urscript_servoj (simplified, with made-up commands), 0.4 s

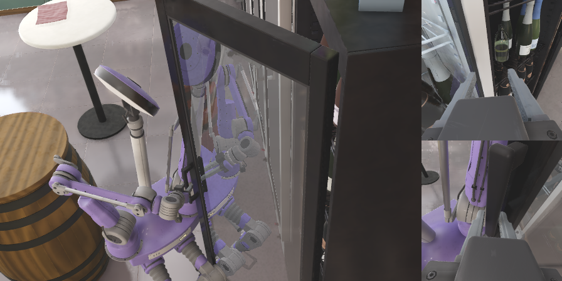R joints -36 -32 88 52 89 -101, 44 117 949, -57 65 -50, 75 66 0, 24. L joints 126 17 39 82 113 -90, 40 552 1346, 91 23 -34, 25 -97 0, 56. Torso joints 103. Camera 1251 -474 2464, -62 38 -69, 60 79 -11
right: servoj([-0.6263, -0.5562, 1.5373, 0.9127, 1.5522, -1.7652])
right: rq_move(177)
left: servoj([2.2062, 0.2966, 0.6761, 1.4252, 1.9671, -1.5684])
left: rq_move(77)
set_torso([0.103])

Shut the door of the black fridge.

right: servoj([-0.7255, -0.5365, 1.5546, 0.9129, 1.4289, -1.6783])
right: rq_move(250)
left: servoj([2.2034, 0.2967, 0.6759, 1.4245, 1.9648, -1.5683])
